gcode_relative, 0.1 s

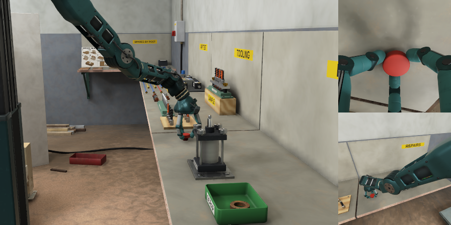R 549 246 24, 0 0 -100, -97 25 0, 35, tips 0 -24 152, 24 14 153, -23 13 152. Base. Camera 192 -1298 433, 18 96 -20, 98 -18 -1

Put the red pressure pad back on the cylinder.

G91 G1 X0.0 Y0.0 Z0.0 A0.0 B0.0 C0.0 S17.6
M100 (thumb) 0.0 6.2 -4.7
M100 (index) -8.4 -5.2 -8.1
M100 (middle) 7.6 -5.4 -7.7
